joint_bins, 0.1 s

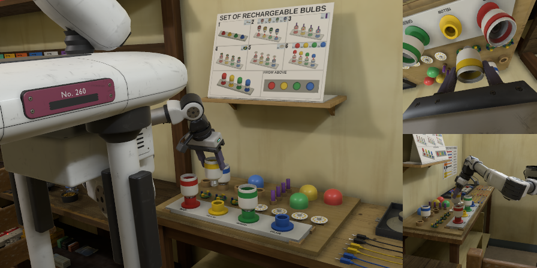R joints -76 95 73 125 95 86 130, 699 87 975, 41 0 -91, 0 100 0, 57. Torso joints 580. Base. Camera -325 -634 1378, 78 58 -23, 58 -81 -6

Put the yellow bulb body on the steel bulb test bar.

128 127 130 137 130 128 120 125 128 128 128 128
